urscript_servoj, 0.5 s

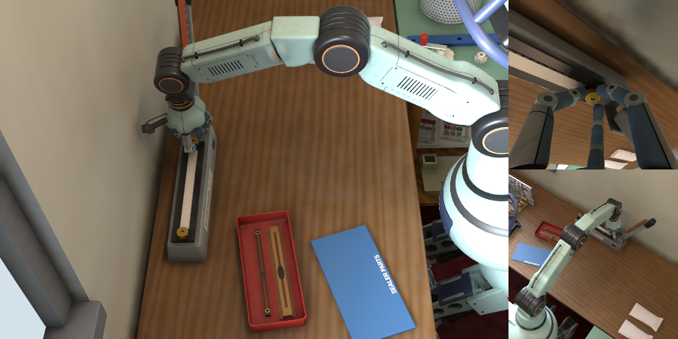R joints 2 42 58 -8 69 87, 622 -54 90, 1 -14 -99, 7 -99 14, 23, tips 0 -20 146, 17 4 146, -12 17 146. Torso joints 165. Base. Camera 287 1017 1317, 12 -62 -77, -99 -9 -8
servoj([0.0301, 0.7293, 1.0103, -0.1437, 1.2005, 1.5176])
rq_move(214)
set_thumb([0.000, -0.020, 0.146])
set_index([0.017, 0.004, 0.146])
set_middle([-0.012, 0.017, 0.146])
set_torso([0.165])
set_base([0.000, 0.000, 0.0000])

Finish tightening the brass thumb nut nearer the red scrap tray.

servoj([-0.0079, 0.6987, 1.0068, -0.1402, 1.2372, 1.1082])
rq_move(198)
set_thumb([0.000, -0.024, 0.147])
set_index([0.021, 0.011, 0.147])
set_middle([-0.020, 0.012, 0.146])
